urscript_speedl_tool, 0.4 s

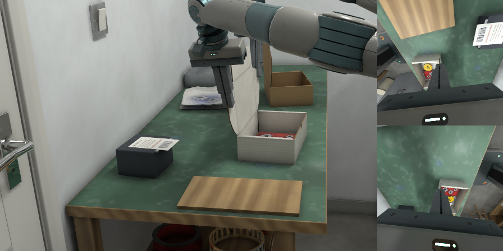R 186 362 1516, -5 95 -31, 93 -7 -35, 2. L 76 361 1222, 16 95 27, -94 7 33, 2. Base. Camera 543, -2 32 95, 100 7 0

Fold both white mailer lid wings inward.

speedl(in_tool([-0.009, 0.064, 0.006, 0.41, -0.03, 0.89]), a=5) # right
rq_move(255) # right
speedl(in_tool([-0.008, -0.063, 0.005, -0.42, -0.03, -0.89]), a=5) # left
rq_move(255) # left
set_base([0.000, 0.000, 0.000])
